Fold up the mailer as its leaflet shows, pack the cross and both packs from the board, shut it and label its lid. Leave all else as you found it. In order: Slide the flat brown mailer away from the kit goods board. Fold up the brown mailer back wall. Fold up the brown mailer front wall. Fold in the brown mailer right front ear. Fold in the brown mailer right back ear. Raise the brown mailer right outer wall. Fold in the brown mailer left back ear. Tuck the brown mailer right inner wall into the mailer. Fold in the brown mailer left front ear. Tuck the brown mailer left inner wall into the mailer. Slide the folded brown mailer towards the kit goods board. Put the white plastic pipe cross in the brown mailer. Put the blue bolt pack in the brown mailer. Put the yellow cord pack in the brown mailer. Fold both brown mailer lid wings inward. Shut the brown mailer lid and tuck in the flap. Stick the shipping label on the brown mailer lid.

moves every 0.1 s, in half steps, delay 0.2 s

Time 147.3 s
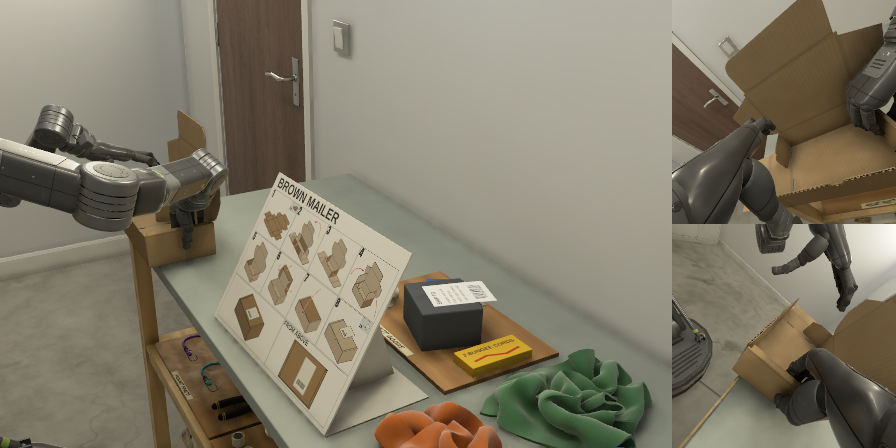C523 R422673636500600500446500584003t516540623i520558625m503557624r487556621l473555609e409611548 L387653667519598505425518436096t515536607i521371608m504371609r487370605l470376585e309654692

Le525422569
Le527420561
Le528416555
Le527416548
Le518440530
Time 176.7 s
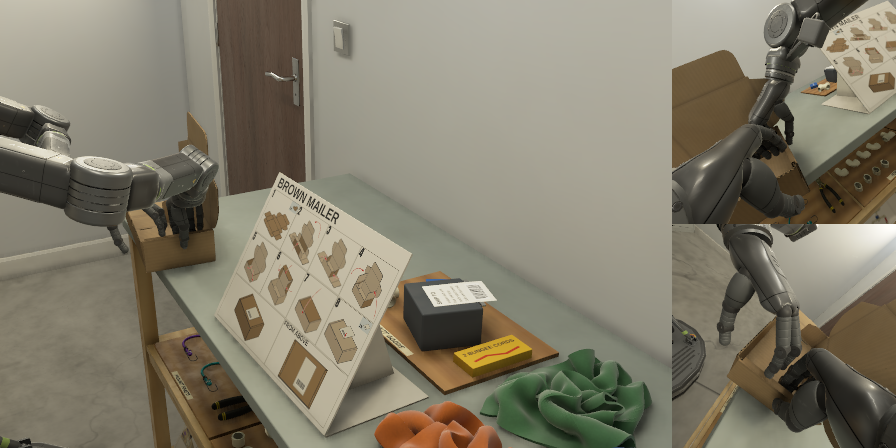C523 R421669631501600500457500590006t515532623i521553626m505553624r488552622l473551609e410606540 L402665627539590481409534475069t515495624i521410626m504412625r488411622l472409609e331627704

Rr501499500
Rt500502500
Rt501504500i500494499m500497500
hold
Rm501498500 Li497513500
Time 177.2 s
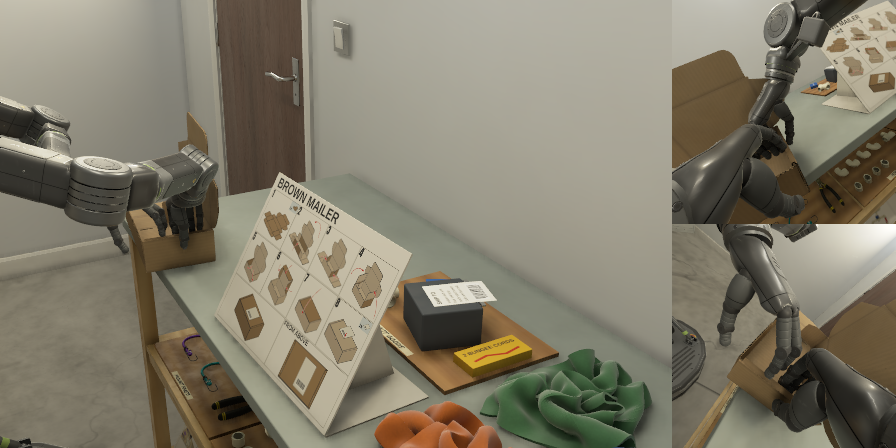C523 R421669631501600500457500590007t515531623i521553626m504554624r488552622l473551609e410606540 L402666627539590481409534475068t515495624i521411625m504412625r488411622l472409609e331627704

hold
Li497514500
Rt501504499
Li498514500
Li498512500m500501500l500501500
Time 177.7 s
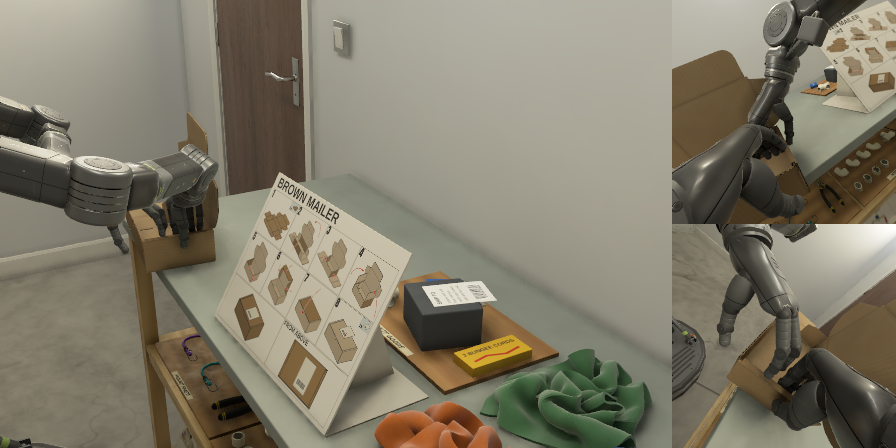C523 R421669631500600500457500590006t515531624i522553626m504553625r488552622l473551609e410606540 L402666627539590481409534475068t515495624i521411625m504412625r488411622l472409609e331627704

Rt500502500i500498500m500499500 Lt500495500i500508500m500505500r500505500l500506501
Rt500499500i500501500m500501500 Li500506500l500506501
Rr500501500l500501500 Lm500505500r500505500l500506500
Rt500499500i500503501m500502500r500503500l500502500 Lt500496500m500505500r500505500l500504500
Rt500498500i500507502m500503500r500504500l500503500 Lt500496500
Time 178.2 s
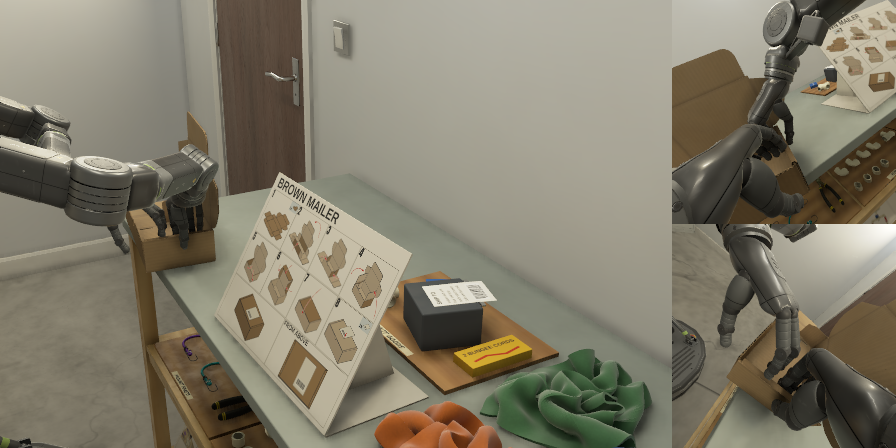C523 R421669631500600500457500590007t515531624i522553626m504553625r488552622l473551609e410606540 L402666627538590481409533475064t515492624i522410625m504416625r488415622l472414609e331627704

Rt500497500i500508501m500504500r500504500l500504500 Lt500496500r500503500
R502500501t500491500i500512499m500512500r500513500l499513500
Rt500487500i500516498m500512499r500517500l499517501
Rt500483500i500520497m500516500r500520500l500518501 Lt500501500i498503501
Rt500488500m500515500l500513501 Lt500493500i498507501m500502500
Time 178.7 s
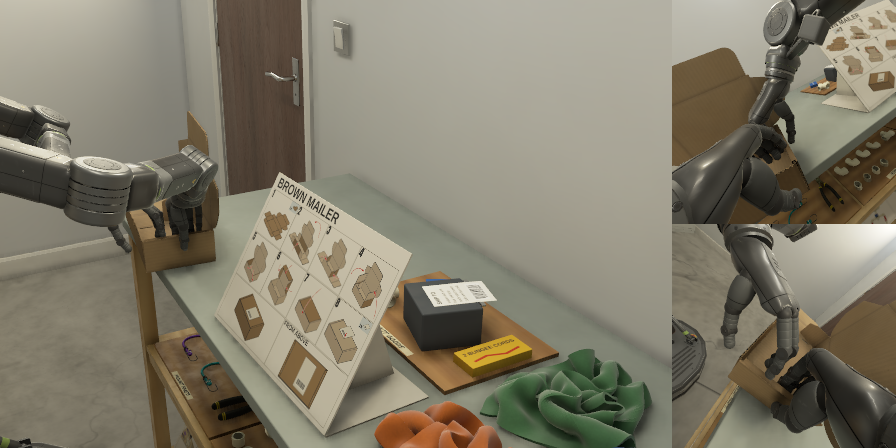C523 R421669631500600500457500590014t515528624i521557627m504557625r488556622l473555609e410606540 L401666627538590481409533475057t515487624i523409625m504421625r488420622l472418609e330628704

Rt500494500m500512501r500509500l500512499 Lt501484498i498513501m500505499
Rt500501500i500503500l500508499 Lt502474494i498519500m501507498
Rt500503500 Lt501479495i498520500
Lt499513502i498514501m500496501
Lt498523504i498515500
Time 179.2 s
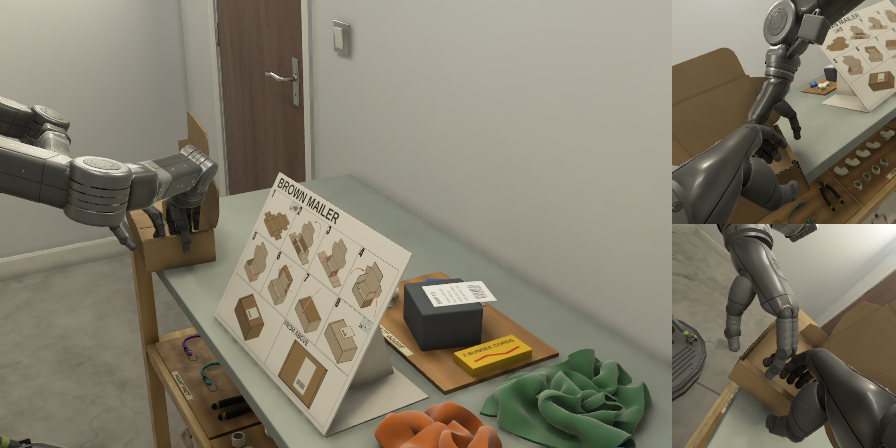C523 R421669631500600500457500590053t515511624i521579625m504579625r488579622l472580609e410606540 L401666627538590481409533475040t516472623i523409625m504425624r488420622l472418609e330628704

Lt498524503i497516500
L495504506t499509500i497518499
L486470515t500501500i497520499m500499500
L477446531503500513500i498522499e500456531
L471438552506500510500i500508500e488446545
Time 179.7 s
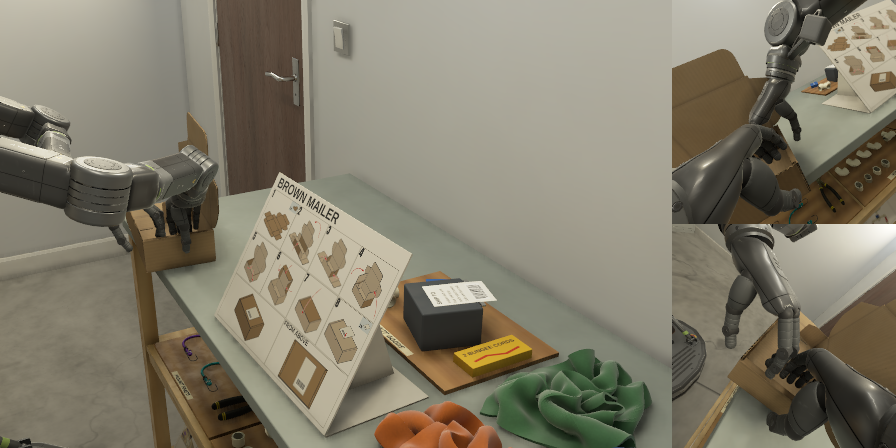C523 R421669631500600500457500590051t515514624i521579625m504579625r488579622l472582609e410606540 L402666628538591481409533474057t514488624i522411625m504421625r488420622l472418609e330627704

L466452575509500509500i501494501e470446559
L460472592511500510500i501490501e447452567
L459484601511500510500i501491501e433454569
L459488605513502509500e426452565
L461490606513502509500i500498500e418452563
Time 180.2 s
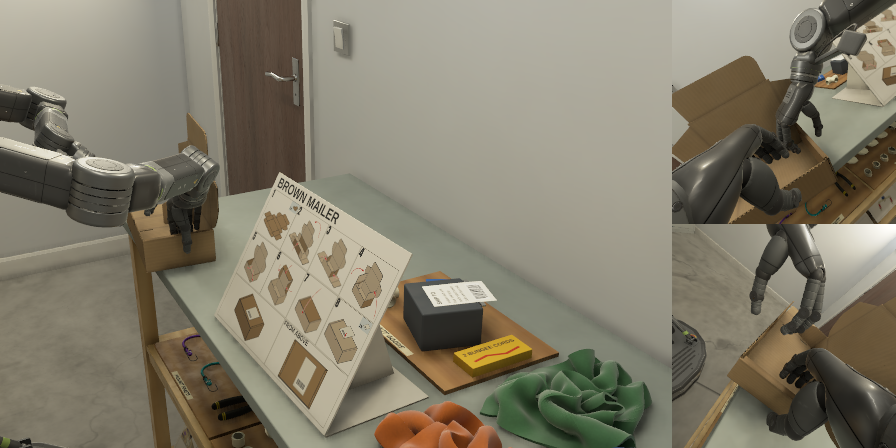C523 R422669631500600500457500590051t515514624i521579625m504579625r488579622l472582609e410606540 L395656641531594486407527476049t515486625i521425625m504421625r488420622l472418609e325617715

L461488606513502509500e415452555
L461488606512500508500e410454548
L459488605512500508500e409454541
L459490605513500509500
L460488603512500511500
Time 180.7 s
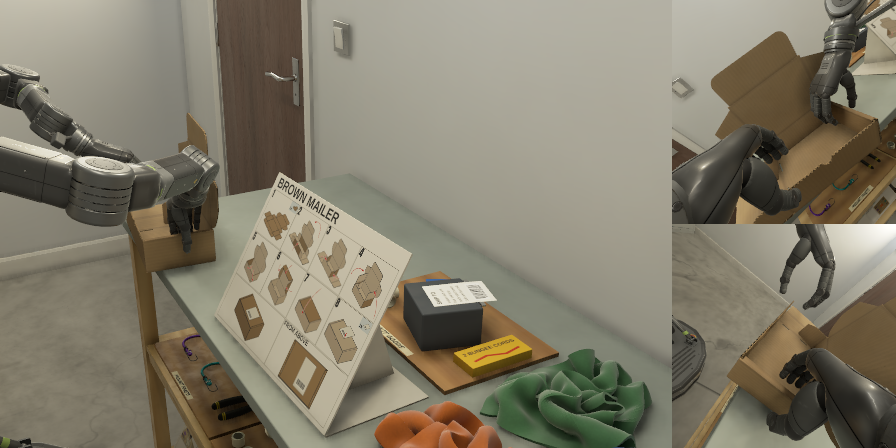C523 R422669631500600500457500590051t515514624i521579625m504579625r488579622l472582609e410605540 L386653667524597495405522479051t515486625i521421625m504421625r488420622l472418609e306606729

L470490579510500507500
L484494544
hold
L499500497
hold
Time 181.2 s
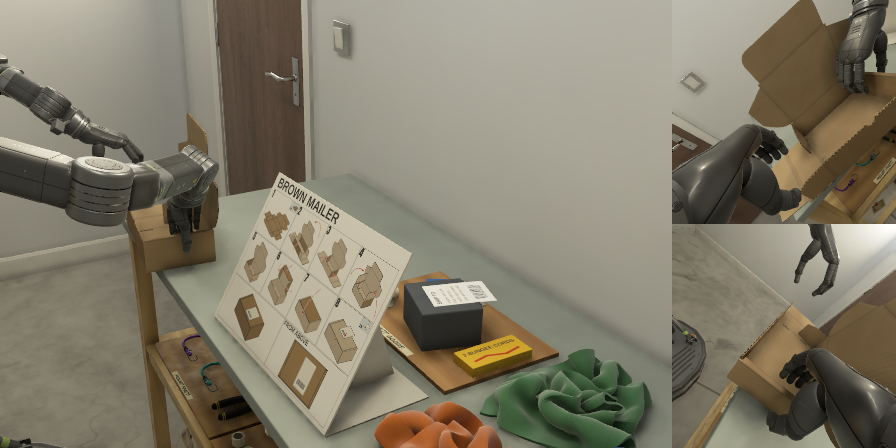C523 R421669631500600500457500590051t515514624i521579625m504579625r488579622l472582609e410606540 L378651688518598503404518481051t515486625i521421625m504421625r488420622l472418609e287598735

hold
hold
L496498498
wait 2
R497492501 L499496497
R494462508500506500500
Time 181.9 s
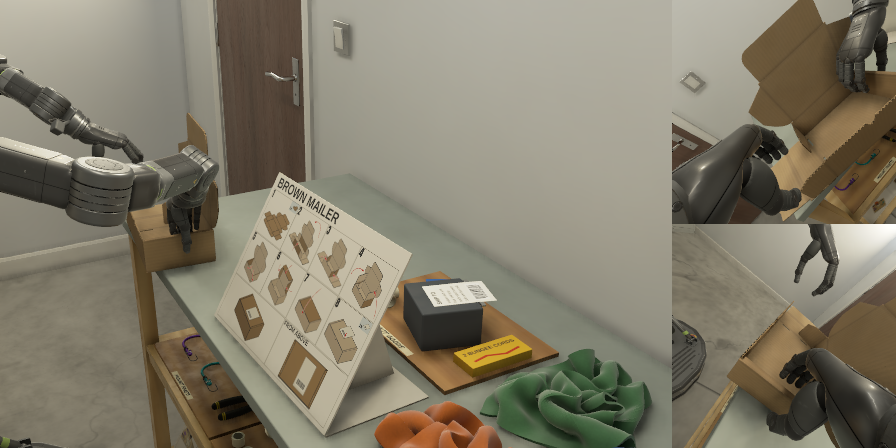C523 R422669631500600500457500590051t515514624i521579625m504579625r488579622l472582609e410606540 L378652688518598503404518481051t515486625i521421625m504421625r488420622l472418609e287598735

R488434519502512501500
R482438536502518501500
R474472550502520501500
R474522550502516501500e505504534
R481560537502512501500e500522531
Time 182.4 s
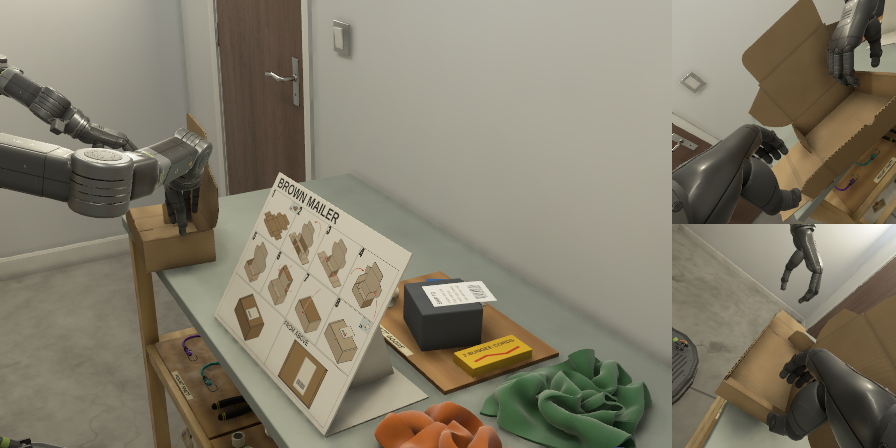C523 R419660636500600501465499594051t515514624i521579625m504579625r488579622l472582609e410602540 L378651687518598503404518481051t515486625i521421625m504421625r488420622l472418609e287598735

R488588519e494538524 L498500499
R495594506e491548518 L501498498
R497584496e490544511 L516496504502496496500
R499562497 L533492510502492492500
R499534497 L544492516503488490500
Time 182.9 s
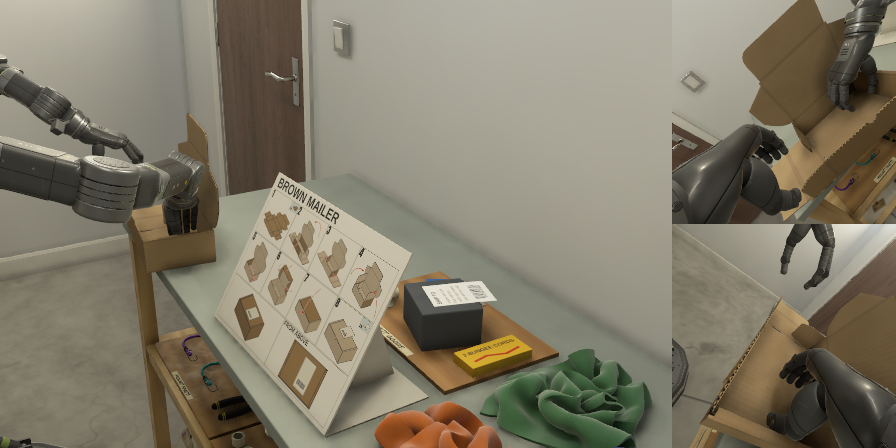C523 R416676643499600501472499596050t515514624i521579625m504579625r488580622l472582609e410607546 L378652688518598503404518481051t515486625i521421625m504421625r488420622l472418609e287598735

R498524495 L545494518503488490500
Rt498502501 L547492518504488488500
Rt499502501 L548494516504488488500e530506493
Rt498503501m499500500 L550494517504488488500
L550494517503488490500
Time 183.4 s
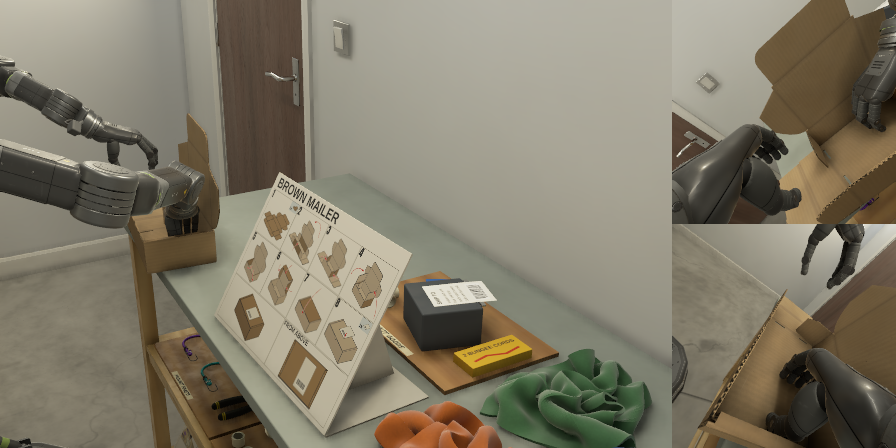C523 R416679643500600501472499596052t516513624i521579625m504579625r488580622l472582609e409610548 L388650692525596507407526473051t515486625i521421625m504421625r488420622l472418609e293600734

L547494518505490491500
Rt498503501 L548496516504492493500
L547496518
R498524495504500502500 L546498515
Rt497503500 L545498517
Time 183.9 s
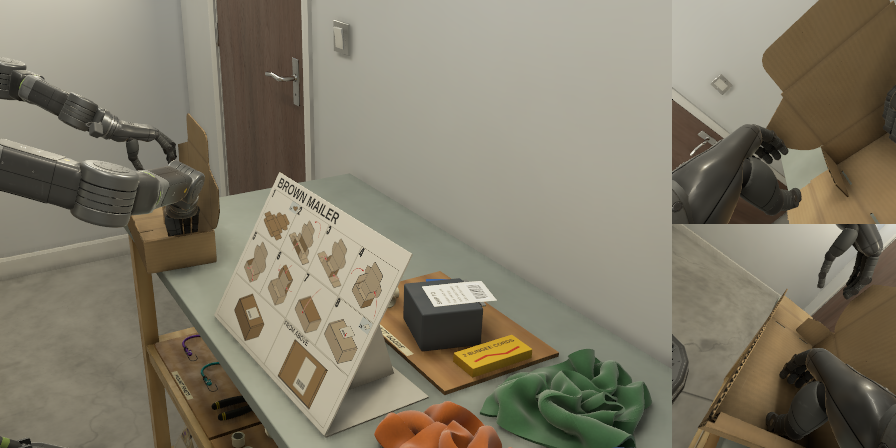C523 R416679643500600500472500596051t516513625i521579625m504580625r488580622l472582609e410610548 L399649696531594512412534466051t515486625i521421625m504421625r488420622l472418609e300602732

L542500515e523494494
Rt497504500 L529498510
L510498503
L467498490498504504500
Rt496504500 L430500479496508507500
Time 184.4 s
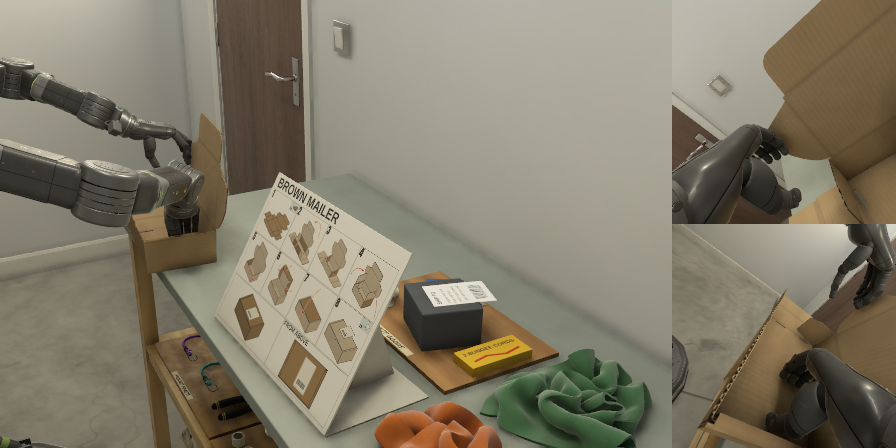C523 R416679643500600500472500596051t516513625i521579625m503580625r488580622l472582609e410610548 L407649699531594513412534466050t515486625i521422625m504421625r488420622l472418609e306602730

Rt496505500 L406504469496512512500
L406510465497514514500e442484517
Rm501500500 L415522463496516516500
L430536466496514516500
L447550468494512515500
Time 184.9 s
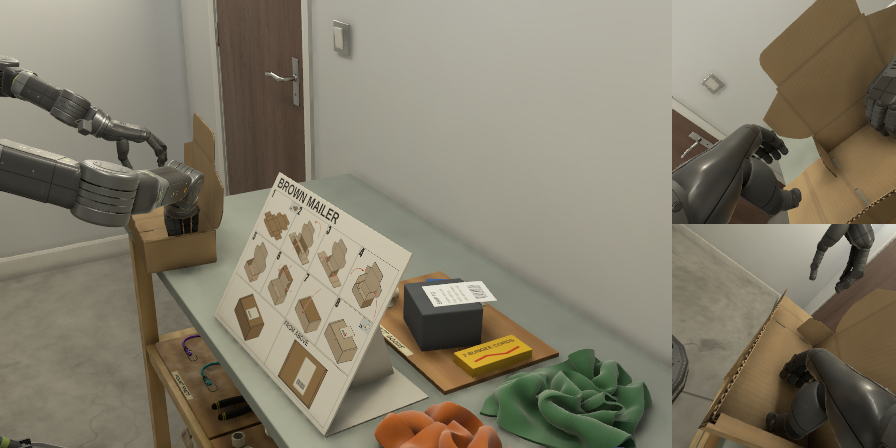C523 R416679643500600500472500596051t515513625i521579625m503580625r488580622l472582609e410610548 L392649694527596509408528471051t515486625i521421625m504421625r488420622l472418609e296600733

L459564470494512515500
L479580476495508513500
Rt496505499 L494586481499504511500e518534491
L503562490499502506500
L505528496
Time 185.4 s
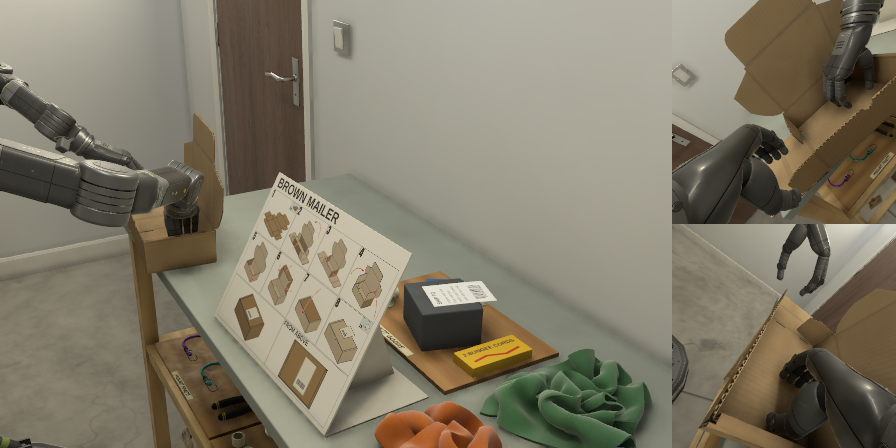C523 R416679643500600500472500596051t515514625i521579625m504580625r488580622l472582609e410610548 L378664686515599503403515480051t515486625i521421625m504421625r488420622l472418609e291603733

Rt496506500
Rm499500500
Ri499500500
hold
Rt496506500
L506500501
Ri501500500 L508500502
Rm500499501
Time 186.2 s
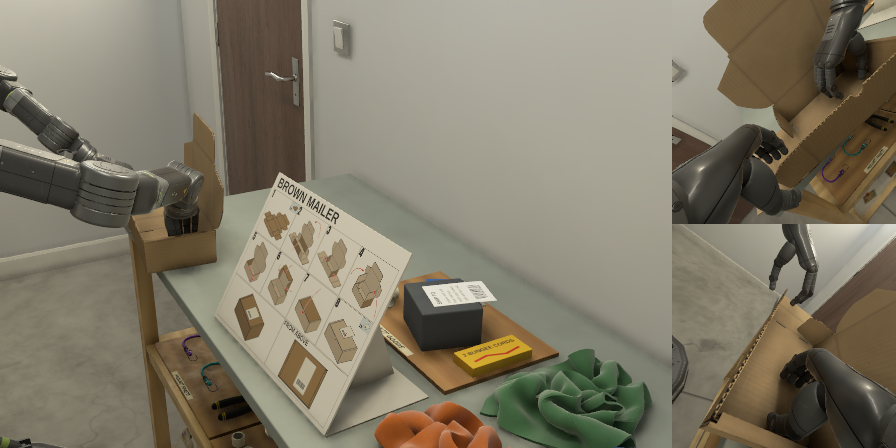C523 R416679643500600500472500596051t515514624i521580625m504580625r488580622l472582609e410610548 L378670685513599503403514481051t515486625i521421625m504421625r488420622l472418609e293606733

hold
Rt497507501
hold
Rm501500500 L506502501
L527506509500498504500
Rt497507499 L552512518499498506500
